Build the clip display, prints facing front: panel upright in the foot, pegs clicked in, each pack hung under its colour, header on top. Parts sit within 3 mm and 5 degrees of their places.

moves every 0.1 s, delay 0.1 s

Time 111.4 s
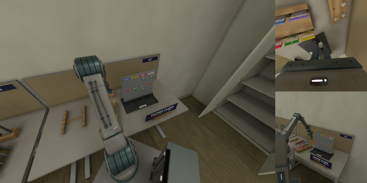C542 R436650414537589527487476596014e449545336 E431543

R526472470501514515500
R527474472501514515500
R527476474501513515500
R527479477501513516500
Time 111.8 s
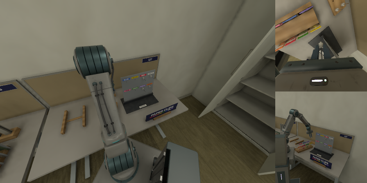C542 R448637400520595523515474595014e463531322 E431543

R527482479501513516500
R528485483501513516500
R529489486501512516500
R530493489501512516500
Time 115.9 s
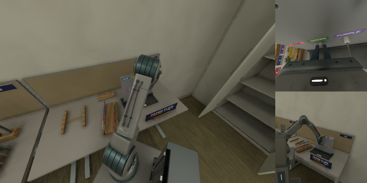C542 R495655423457576549589527537014e507545338 E431543

hold
hold
hold
R495501507
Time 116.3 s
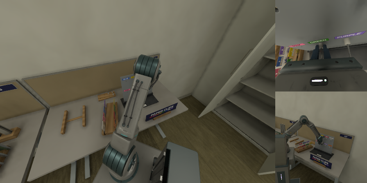C542 R494655424457576549589527537014e507545338 E431543

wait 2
R496501505
R498500504
R498500502
R499500501501500501514
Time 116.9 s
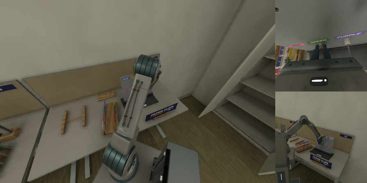C542 R495655423457576550589526536014e507545337 E431543

R499500501
hold
R501500500
hold
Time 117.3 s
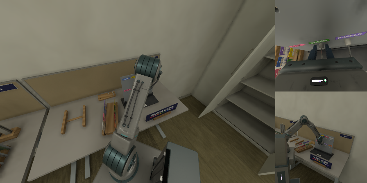C542 R495655423457575550589527537028e508545337 E431543

hold
hold
R506494490
R512489480500500499500
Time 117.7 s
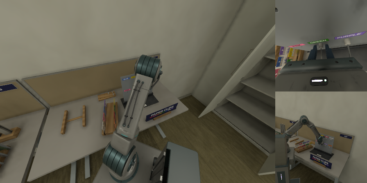C542 R495655423457575550589527537028e508545337 E431543

R515486475500499498500
R512487475500497497500
R507488476500492492500
R501489476499488488500
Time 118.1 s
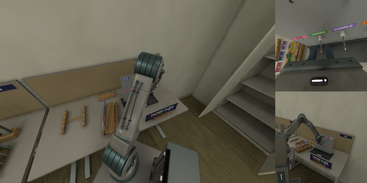C542 R500650414458576550589524538028e508540329 E431543

R492490476498486486500
R486490477498486486500
R480491479498485486500
R476492480498485486500
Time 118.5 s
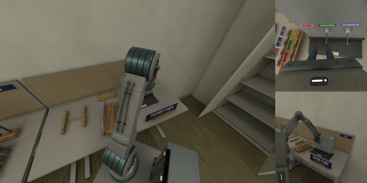C542 R497645404464584541583509554028e499533322 E431543

R472495484498485486500
R468496486498485487500
R466498490499485487500
R465499492499486486500
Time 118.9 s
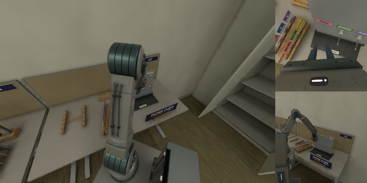C542 R486643397474591531570495571028e489528317 E431543

R464501496500486486500
R463503499500485486500
R463505503500485486500
R463507505500485486500
